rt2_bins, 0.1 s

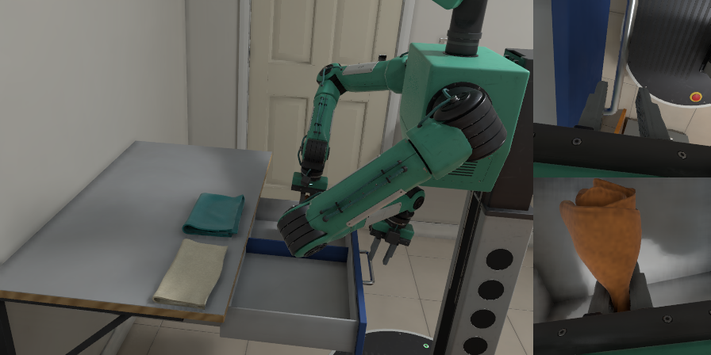R 390 -204 779, 9 0 -100, 100 1 9, 14. L 167 12 763, 22 0 -97, -97 0 -22, 32. Base. Camera 369 1217 1523, 10 -91 -41, -99 -13 4

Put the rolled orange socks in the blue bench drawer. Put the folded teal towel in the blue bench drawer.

0 122 128 118 127 130 128 236 132 135 137 128 151 128 181 128 128 128
